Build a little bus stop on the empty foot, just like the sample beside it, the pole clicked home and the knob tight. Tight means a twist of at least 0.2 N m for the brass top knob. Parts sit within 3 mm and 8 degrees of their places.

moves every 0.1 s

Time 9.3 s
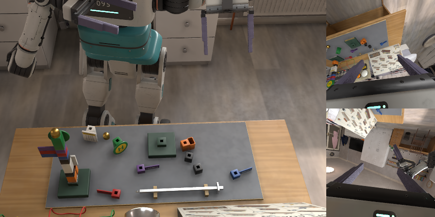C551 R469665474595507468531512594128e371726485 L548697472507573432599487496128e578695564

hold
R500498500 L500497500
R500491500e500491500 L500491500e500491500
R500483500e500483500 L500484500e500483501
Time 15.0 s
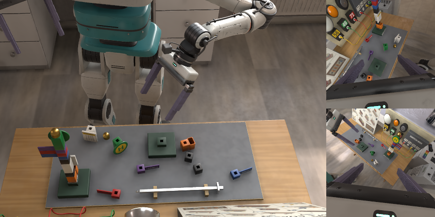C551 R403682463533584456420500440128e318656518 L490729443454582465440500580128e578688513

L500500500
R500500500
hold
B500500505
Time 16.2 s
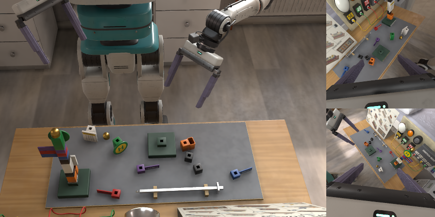C551 R426682455542584466436500423128e330656489 L515729455463582456423500564128e585687544

L501500501500500500500 B500500573
B500500576
R501500500 B500500579
B500500580
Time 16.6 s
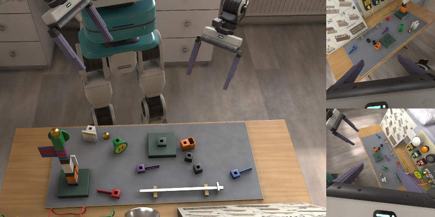C551 R450682452549584476456500410128e349656463 L536729473474582448410500544128e584687576

B500500580
B500500579
B500500578
B500500575
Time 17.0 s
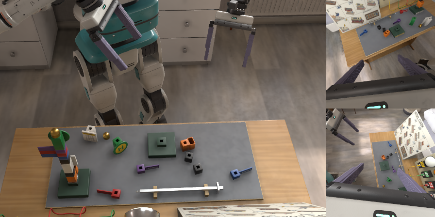C551 R475682456553584489479500402128e374656442 L553729497488582444402500521128e575687608

B500500571
B500500565
B500500559
R499500499 B500500553
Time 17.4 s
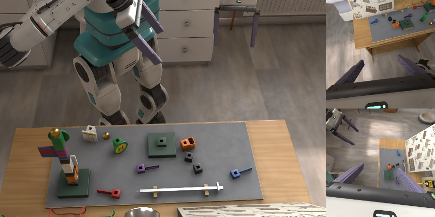C551 R495682463554584500499500400128e399656429 L563729519499582442400500501128e562687632

B500500545
L500500499 B500500537
B500500528
B500500519
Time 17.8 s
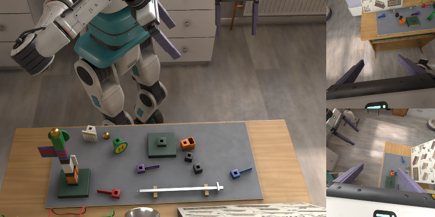C551 R505682469554584506511500401128e414656424 L567729533506582443401500489128e552687645

R499500500 B500500509
L499500499 B503500497
B509500483
B518499467
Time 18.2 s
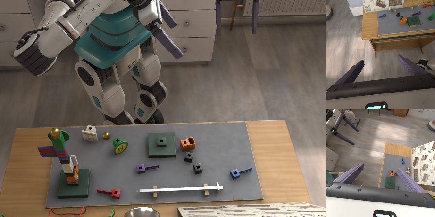C551 R506682469554584506511500401128e414656423 L567729533507582443401500489128e554688643

R500501498 L501501498 B527499453
B533499442
R500500498 L500501498 B537498435
R500500499500501500500 L499500499500501500500 B538497432
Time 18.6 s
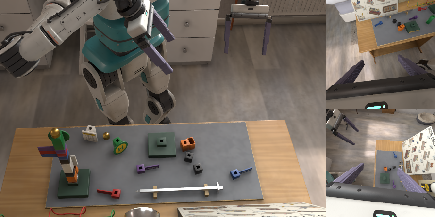C551 R500682450554584496493500400128e402656422 L572729502496582442400500506128e577688614

B537497433
R499500500500500500500 L500500500 B534498439
R500499501 B529499448
B522499461
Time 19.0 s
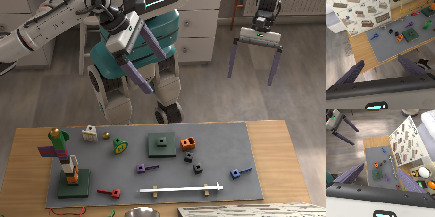C551 R490682432553584486474500403128e389656423 L570729469485582445403500526128e597689579

L500499502 B513500477
B504500491
R501499502 L501499502 B500500492
B499500482
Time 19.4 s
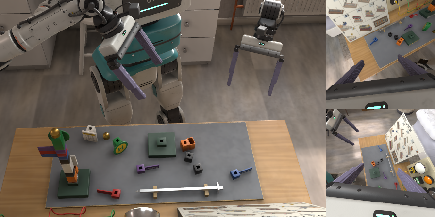C551 R487682428552584483469500405128e385656423 L569729462482582445405500531128e600688570

R499501499 B501500468
L499500499 B502500457
R499500500 B502500447
L499500500 B502500439
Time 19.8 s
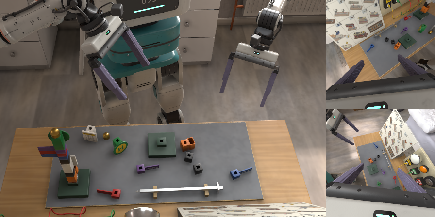C551 R474682426549584477458500409128e373656434 L560729449476582448409500542128e605688553

L499500500 B503500432
L499500499 B503500427
B503500424
R499500500 B503500424
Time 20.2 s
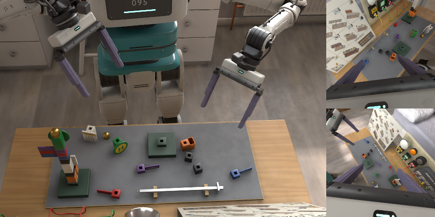C551 R452682427543584467439500421128e355656457 L540729430465582455421500561128e607689521

B502499425
R500500500 B502499428
B502500434
B502500441
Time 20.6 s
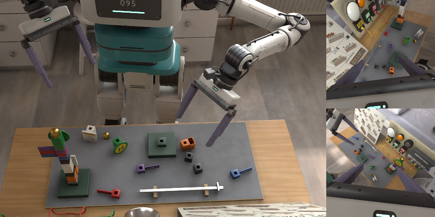C551 R430682432535584458423500436128e342656483 L517729417456582463436500577128e602689491

L501500500 B502500450
R501500500 B502500460
B501500471
L501500500 B500500483
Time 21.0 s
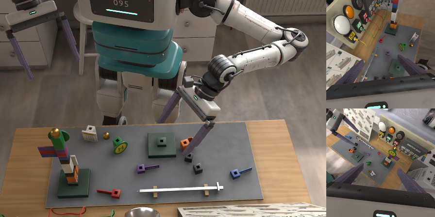C551 R418682437529584454416500446128e337656499 L503729411451582469446500584128e596688474

R501500500 L502500501500499500500
hold
hold
hold
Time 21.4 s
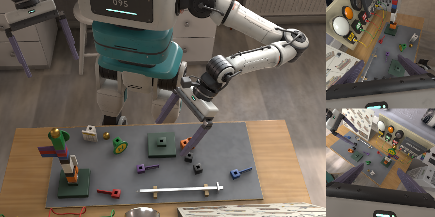C551 R418682438529584454415500447128e337656500 L502729411451582469446500584128e596688473

hold
R491506500500497500500 L502504499503502495500
R482514499501494501500 L504509498506505490481
R473522494503492502500 L506515496509508484500
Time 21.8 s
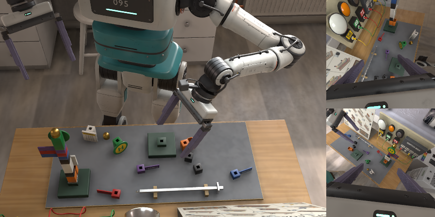C551 R414685438530584455417500444128e335659504 L503731410456586475449500586128e592692468

R469527492503490502500 L510522493511510479460
R463531497501490501500 L514528487511511476460
R458533504499492499500 L517533482510512474460
R458530510498493498500 L520537478509511474460e464499465
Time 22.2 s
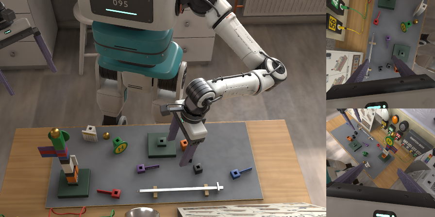C551 R398698436536585462426501432128e332666519 L509743405486599495465499594088e576700450

R462527512497494498500 L523540474507510475460e468491469
R470522510497496498500 L523536473505509476460e469491473
R476518508498497499500 L520528476504509477460e468491476
R482512506498498499500 L517518481504509477476e467489478
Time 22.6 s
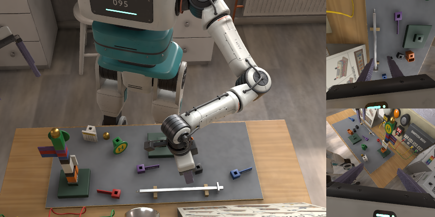C551 R384708441541583461431500427128e332667536 L518758394522597505479499598048e561696438

R489507505 L514509487503509478500e468485479
R495504502 L510503492502508480500e473485484
L507501496501507484500e478489489
R500500500 L505505498500505488500e484495494
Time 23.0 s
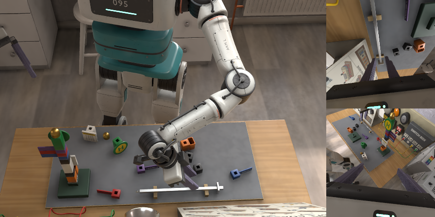C551 R381710442542582461432500427128e332667540 L523760390551586505491499600035e549690430

L505510499500503492500e488499496
L503512500500502496500e493500498
L501511500e497500499
hold
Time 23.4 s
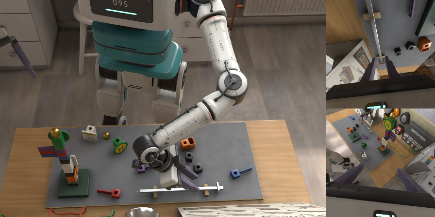C551 R381710442542582461432500427128e332667540 L524764390558582503494500600035e545690429

L500502500
hold
hold
L503509500
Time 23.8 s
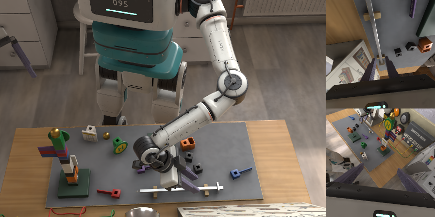C551 R381710442542582461432500427128e332667540 L524765390557582503494500600035e545690429

L506517500
L507520500
L507518500
L505514501
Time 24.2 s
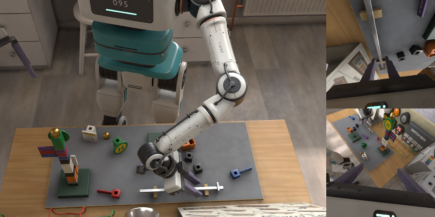C551 R381710442542582461432500427128e332667540 L527773390557582503494500600035e545693430

L504510501500499500466
L502506500
hold
hold
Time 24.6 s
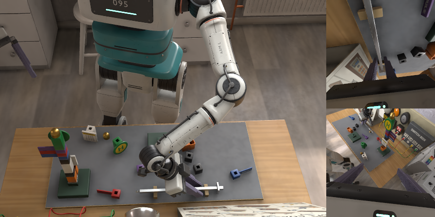C551 R381710442542582461432500427128e332667540 L528776390557582504493500600014e545694431

hold
L500500500
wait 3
L499489500500501501500
L498478500500501503500
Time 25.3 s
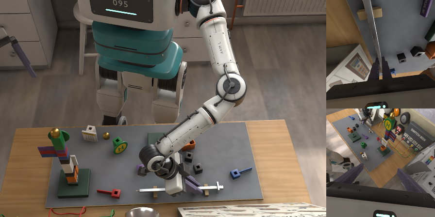C551 R381710442542582461432500427128e332667540 L528774390557582503494500600009e546694431

L494474500500500508500
L488477501500500513500
L481481501499500520500
L476485501499501526500e533489511
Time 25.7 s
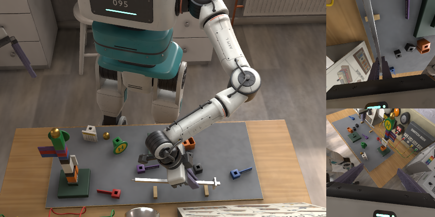C551 R381710442542582461432500427128e332667540 L522764390540592502495500600009e556689432

L473488502500502529500
L470490503500503531500
L470491506500504531500
L471489509500505531500
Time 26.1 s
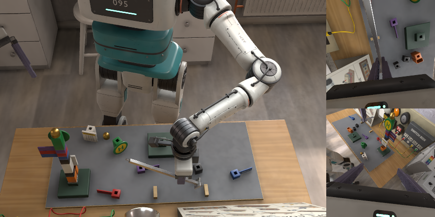C551 R381710442542582461432500427128e332667540 L510759392496600500499500600009e570687440

L472486518500505531500
L474483527501503531500
L479480539501501529500
L483479549501498528500
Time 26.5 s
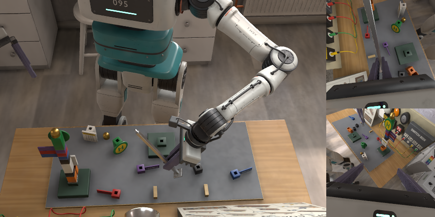C551 R381710442542582461432500427128e332667540 L499752403452588501504501600009e585687454

L487479553501496525500
L490481553502496522500
L492485547501497519500
L494491539501497516500
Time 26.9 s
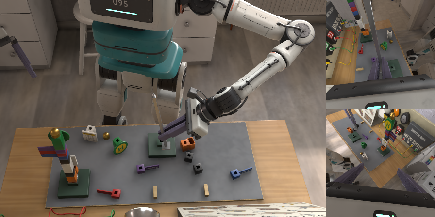C551 R381710442542582461432500427128e332667540 L494743425426567497498501600009e599677474

L496501530501497511500
L498509520500498507500
L499512510500499504500
L500511504
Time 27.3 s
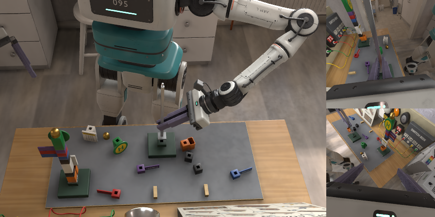C551 R381710442542582461432500427128e332667540 L493745434418558495494501600009e601672479

L500507501
hold
hold
hold
hold
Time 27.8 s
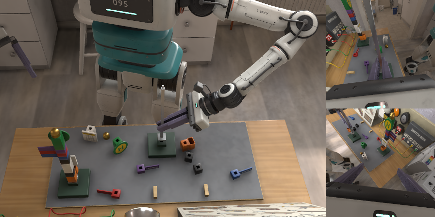C551 R381710442542582461432500427128e332667540 L493748434418557495494500600009e600673478

L501500500500499500500
L501502500
L500504501
L500504500
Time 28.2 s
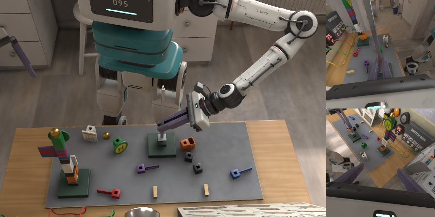C551 R381710442542582461432500427128e332667540 L493748435418557494493500600009e600673478

L500504500
L500504500
L500504500
L500505500
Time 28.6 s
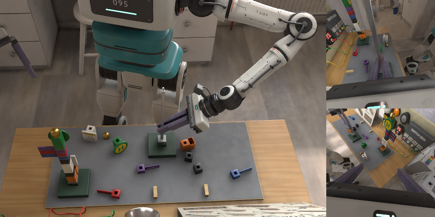C551 R381710442542582461432500427128e332667540 L493751434418557494493500600009e600674478

L500505500501499499500
L500503500
L500501500500500500500
hold
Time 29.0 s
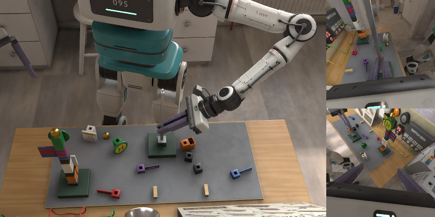C551 R381710442542582461432500427128e332667540 L493752434418558494492500600009e600675477

hold
L501502500
L501505500500500499500
L502507500500500498500
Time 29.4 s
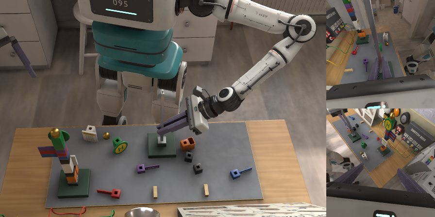C551 R381710442542582461432500427128e332667540 L493753434419558494493500600009e600676477

L503508500500500497500
L504512500500500497500
L506516500500500496500
L507518501500500495500
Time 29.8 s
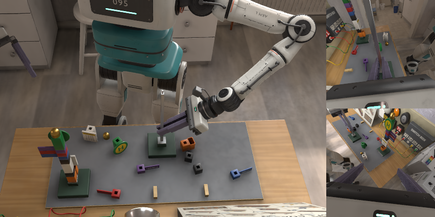C551 R381710442542582461432500427128e332666540 L493753434419558494493500600009e600676477

L507520501
L507521501500500494500
L507520501
L506514501500500497500
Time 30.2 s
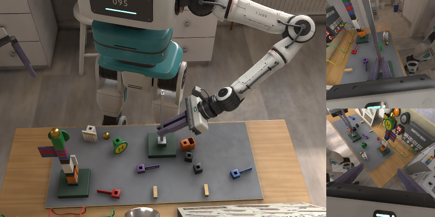C551 R381710442542582461432500427128e332667540 L493753434419559494492500600009e600677477

L504508501500500498500
L503504501500500499500
L501501500500500501500
L501500500
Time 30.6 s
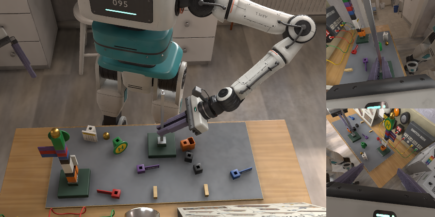C551 R381710442542582461432500427128e332667540 L493753434419559494492500600009e600676477

hold
hold
L501498500499500501500
L500496500
hold
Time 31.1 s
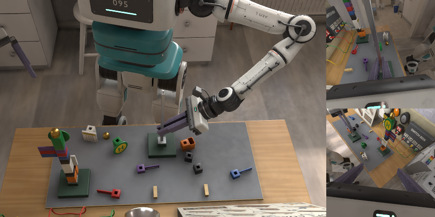C551 R381710442542582461432500427128e332667540 L493753434419558494492500600009e600676477

hold
L500498500
L501500501499501501519
hold
L501500500499500500500
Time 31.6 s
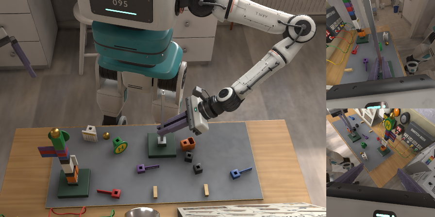C551 R381710442542582461432500427128e332667540 L493753434419558494492500600009e600676477

hold
hold
hold
hold
hold
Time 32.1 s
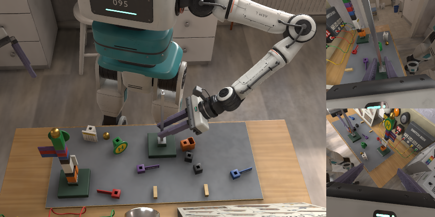C551 R381710442542582461432500427128e332667540 L493753434419558493492501600028e600676477

L508495501
L516489502
L521484502
L522481502
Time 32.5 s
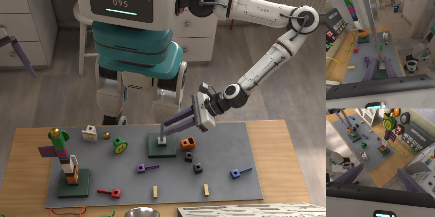C551 R381710442542582461432500427128e332667540 L499749435419559493492501600028e601669481

L519483502
L514487501
L507493500
L502498500
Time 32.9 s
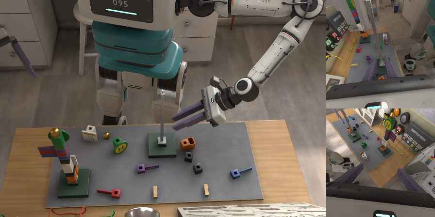C551 R381710442542582461432500427128e332667540 L505743436419558493492501600028e602661485

hold
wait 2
B499500500
B490500500
B475500500
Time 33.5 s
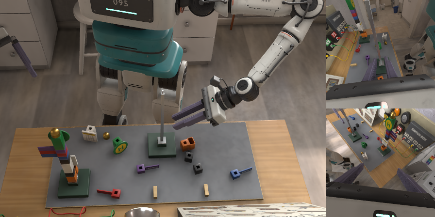C551 R381710444542582461432500427128e332667541 L506744438419558494492500600028e602661486

B462500500
L501498503500500500500 B457500500
B463500500
B478500500
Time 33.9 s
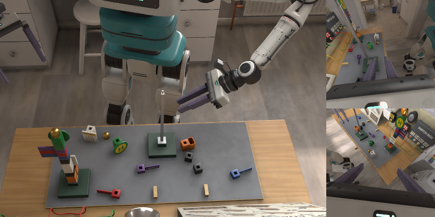C551 R385709462542582460432500427128e336667557 L510743455419558493492501600028e606661503

hold
hold
hold
hold
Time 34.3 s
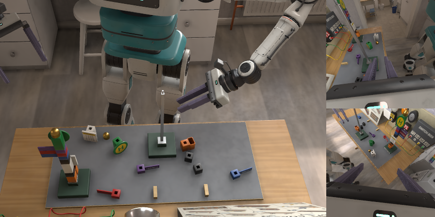C551 R385710461542582461432500427128e336667559 L510743455419558494492500600028e606661504

L500500501
hold
hold
hold
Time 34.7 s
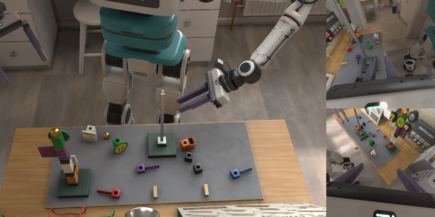C551 R385710461542582461432500427128e336667559 L510743455419558494492500600028e606661504

L505508492500497495500
L511516483501494491500
L515523476502492489500
L518528473502491487508
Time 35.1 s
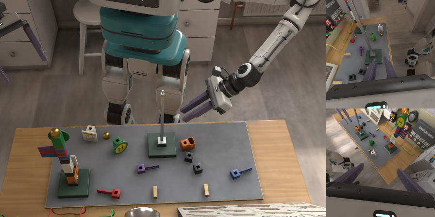C551 R385710461542582461432500427128e336667559 L515751447429569488483500599028e606663502

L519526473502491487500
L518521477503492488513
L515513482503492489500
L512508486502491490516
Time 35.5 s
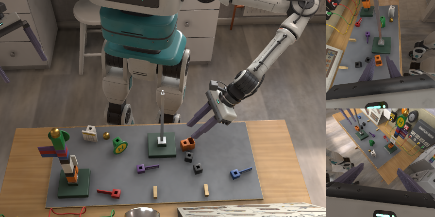C551 R385710461542582461432500427128e336667559 L521759438441579484473499596042e605670499

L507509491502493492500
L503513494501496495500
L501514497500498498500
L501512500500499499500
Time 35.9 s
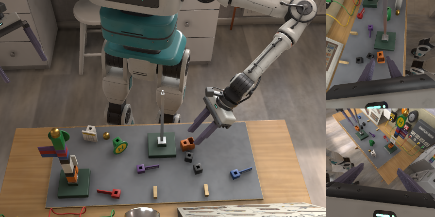C551 R385710461542582461432500427128e336667559 L523764436449584482466500594044e605674497

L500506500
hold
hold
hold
